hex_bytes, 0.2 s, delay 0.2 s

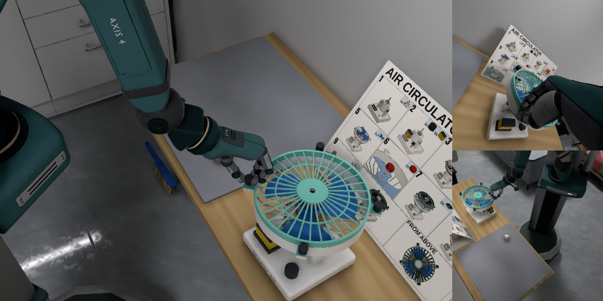R 37 716 571, 15 99 0, 99 -15 3, 7, tips 15 34 124, 21 56 125, 4 56 125. Base. Camera 926, -1 75 66, 100 1 0

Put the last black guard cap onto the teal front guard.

800800800800800800ED880079A81A80184280E7FC83D812800800800
